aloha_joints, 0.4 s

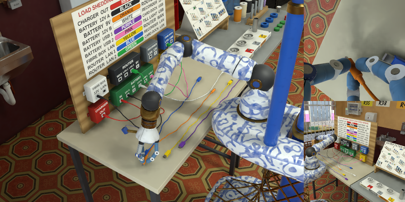R joints -3 73 79 105 99 -57 16, 328 449 36, -2 32 -95, 1 -95 -32, 9, tips 0 -14 144, 10 5 146, -12 5 146. Torso joints 556. Base. Camera -273 1089 975, 52 -61 -60, -80 -60 -8
[-0.057, 1.281, 1.383, 1.837, 1.732, -0.998, 0.285, 0.06, 0.000, -0.014, 0.144, 0.010, 0.005, 0.146, -0.012, 0.005, 0.146, 0.556, 0.000, 0.000, 0.000]

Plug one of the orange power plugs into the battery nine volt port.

[-0.009, 1.250, 1.388, 1.894, 1.693, -0.963, 0.357, 0.00, 0.000, -0.004, 0.140, -0.008, -0.003, 0.135, 0.007, -0.002, 0.134, 0.556, 0.000, 0.000, 0.000]
